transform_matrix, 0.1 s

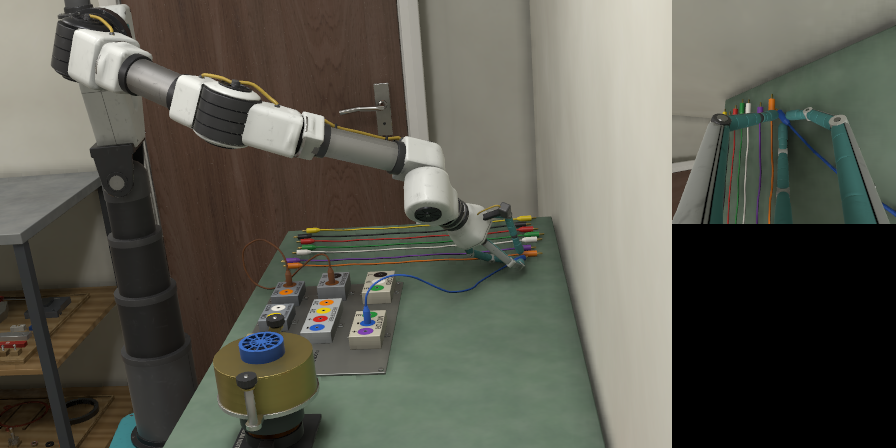R 800 -302 12, 59 49 -64, -49 -41 -77, 13, tips 0 -16 199, 11 4 199, -10 4 198. Base. Camera 516 -1955 664, -3 95 -31, 99 0 -11
matrix: 0.645 -0.490 0.586 0.800 -0.764 -0.414 0.495 -0.302 0.000 -0.767 -0.642 0.012; gripper: 0.013; thumb: 0.000 -0.016 0.199; index: 0.011 0.004 0.199; middle: -0.010 0.004 0.198
base: 0.000 0.000 0.000

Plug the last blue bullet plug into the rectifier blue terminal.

matrix: 0.646 -0.492 0.584 0.800 -0.763 -0.415 0.495 -0.302 -0.001 -0.765 -0.644 0.009; gripper: 0.000; thumb: 0.000 -0.017 0.199; index: 0.001 0.002 0.195; middle: 0.000 0.002 0.195
